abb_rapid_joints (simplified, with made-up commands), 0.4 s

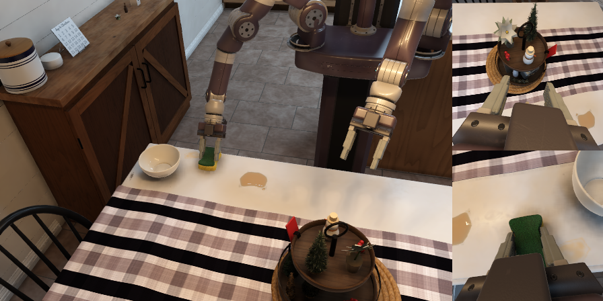R joints 60 44 80 39 97 35 -154, 372 -477 794, 64 2 -77, 3 -100 1, 46. L joints -18 25 29 90 1 -8 -1, 590 13 1068, 66 -21 -72, -32 -95 -1, 64. Torso joints 796. Camera 1345 -63 1729, -71 -25 -65, -28 96 -7
T_ROB_R: MoveAbsJ [60.0,44.3,80.0,38.6,97.2,34.7,-153.8], v10, fine, tool0;
T_ROB_R: g_MoveTo 45.5;
T_ROB_L: MoveAbsJ [-18.3,24.9,29.2,90.0,0.9,-7.8,-1.4], v10, fine, tool0;
T_ROB_L: g_MoveTo 63.6;
Set_torso [796.1];

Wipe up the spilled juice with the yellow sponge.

T_ROB_R: MoveAbsJ [56.6,41.1,77.9,43.4,85.7,37.8,-152.7], v150, fine, tool0;
T_ROB_R: g_MoveTo 41.4;
T_ROB_L: MoveAbsJ [-18.3,24.9,29.2,90.0,0.9,-7.8,-1.3], v10, fine, tool0;
